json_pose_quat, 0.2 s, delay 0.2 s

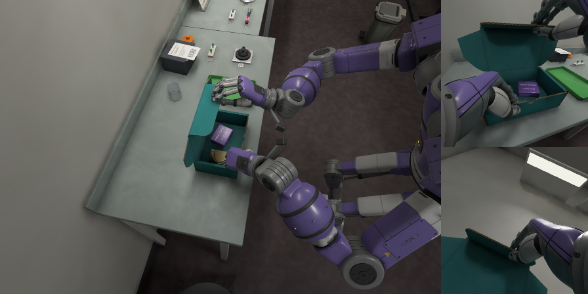R 663 48 211, 92 21 -33, 33 0 94, 0, tips 15 42 124, 21 55 125, 4 56 125, -13 56 123. L 573 123 60, 0 -58 -82, -100 0 0, 0, tips 15 -39 124, 20 -52 125, 4 -53 125, -12 -53 121. Base. Camera 551 501 765, 11 -48 -87, -98 -21 -1
{"right": {"position": [0.663, 0.048, 0.211], "rotation": [0.345, 0.530, 0.619, 0.466], "gripper": 0.000, "thumb": [0.015, 0.042, 0.124], "index": [0.021, 0.055, 0.125], "middle": [0.004, 0.056, 0.125], "ring": [-0.013, 0.056, 0.123]}, "left": {"position": [0.573, 0.123, 0.060], "rotation": [0.214, 0.674, -0.674, 0.214], "gripper": 0.000, "thumb": [0.015, -0.039, 0.124], "index": [0.020, -0.052, 0.125], "middle": [0.004, -0.053, 0.125], "ring": [-0.012, -0.053, 0.121]}, "base": [0.000, 0.000, 0.000]}

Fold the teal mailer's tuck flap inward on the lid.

{"right": {"position": [0.666, 0.048, 0.200], "rotation": [0.342, 0.535, 0.619, 0.463], "gripper": 0.002, "thumb": [0.015, 0.041, 0.124], "index": [0.021, 0.057, 0.126], "middle": [0.004, 0.058, 0.126], "ring": [-0.013, 0.057, 0.123]}, "left": {"position": [0.574, 0.122, 0.059], "rotation": [0.215, 0.675, -0.673, 0.214], "thumb": [0.016, -0.055, 0.118], "index": [0.020, -0.042, 0.121], "middle": [0.005, -0.047, 0.122], "ring": [-0.013, -0.052, 0.121]}}
